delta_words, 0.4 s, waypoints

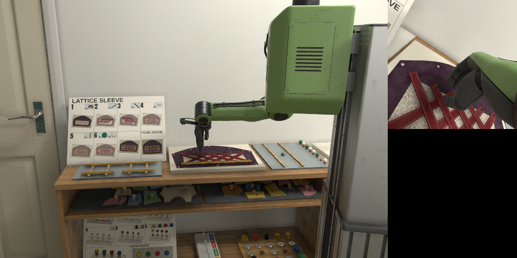R 27 478 1417, 3 99 13, 0 -13 99, 24, tips 15 28 125, 24 66 125, 7 66 125, -10 40 66. Base. Camera 548, 0 27 96, 100 0 0

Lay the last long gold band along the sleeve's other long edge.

R left 1 up 1 near 1 tipaway 0t500500500i500499500m500499500r500500499 B500500612
